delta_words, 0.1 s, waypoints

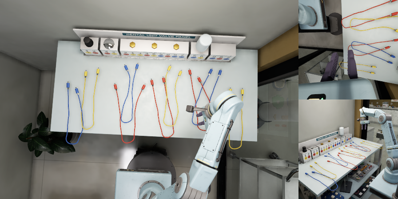R 214 960 11, -32 93 -20, -16 16 98, 25. Base. Camera 1264, 0 100 9, 100 0 0

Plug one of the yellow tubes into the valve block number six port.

R left 12 down 15 away 15 tipnear 1 cw 8 tipleft 2 B500500500
